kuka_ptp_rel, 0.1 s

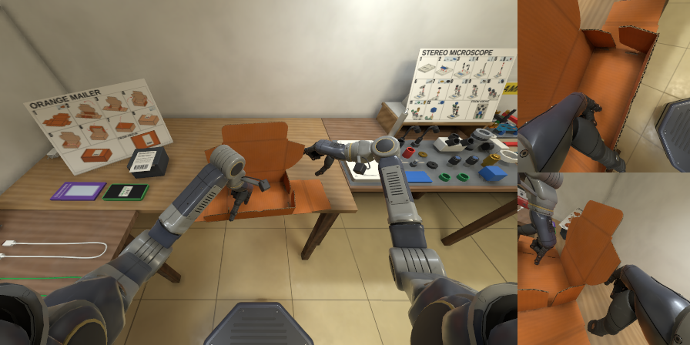R joints 41 46 -39 71 83 -76 -52, 587 -186 875, 14 43 -89, 56 71 42, 51, tips 15 1 124, 14 91 126, 6 44 75, -10 41 66, -21 39 60. L joints 15 42 -52 91 30 -105 16, 449 62 797, -37 22 -90, -81 40 43, 71, tips 18 15 122, 11 -97 126, 6 -44 72, -10 -41 64, -21 -39 58. Torso joints 501. Base. Head 0 48. Camera 110 -3 1361, 67 0 -74, 0 -100 0

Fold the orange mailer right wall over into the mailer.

R: PTP_REL {A1 1.13, A2 -1.21, A3 -0.16, A4 2.34, A5 -0.50, A6 -0.72, A7 0.83}
R: GRIP(51.8)
L: GRIP(54.5)
